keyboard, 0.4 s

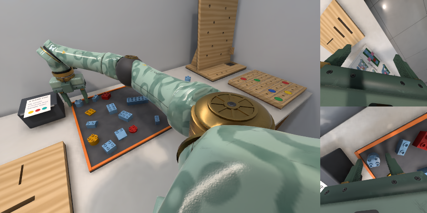R -364 363 474, 0 100 1, 94 -1 34, 58. L -347 153 -94, 0 100 1, -29 0 -96, 110. Base. Head -73 39. Camera 389, 0 64 77, 100 0 0

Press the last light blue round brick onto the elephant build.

R> a1 s1 x39
